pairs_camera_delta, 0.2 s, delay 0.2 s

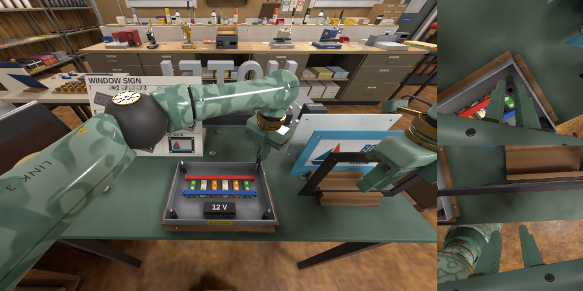R 318 81 302, 0 72 70, 99 -12 12, 26. L 135 29 470, 2 72 69, 70 49 -52, 15. Base. Head 0 44. Camera 449, 0 -72 -70

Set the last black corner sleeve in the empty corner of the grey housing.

R: position x=+0 y=+0 z=+0 | L: position x=+0 y=+8 z=+7 grip=-15 | base forward=+0 left=+0 turn_left=+0.0
